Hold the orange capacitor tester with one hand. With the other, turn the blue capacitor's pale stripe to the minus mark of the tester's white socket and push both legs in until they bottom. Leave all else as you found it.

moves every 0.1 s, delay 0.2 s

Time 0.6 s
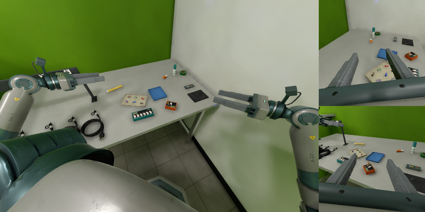C548 R563587345423522560564521574077e627624236 L421583381572532562568484428072e352605268

R465511504481502489483 L532531501485509534481e493447574
R465511503481503489500 L531530501485510534500e501439582
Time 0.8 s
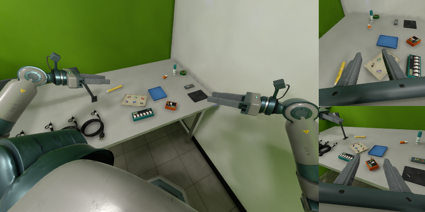C548 R557589346426534558566526570060e629619242 L426589382565551555568493427053e347594275

R465511503481504489482 L531530501484511533481e509430586
R466510503481504490500 L531531500484512531500e518427585
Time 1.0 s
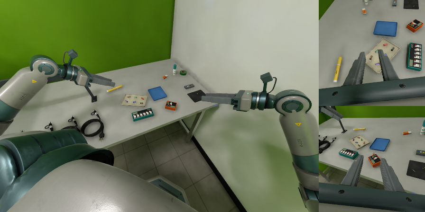C548 R551591347429545554569530566043e629614249 L432595382556569547564500423033e345585287

R468509503483504490500 L530532500485512528500e528424581
R470509502484504490500 L528533500486513526500e539424576
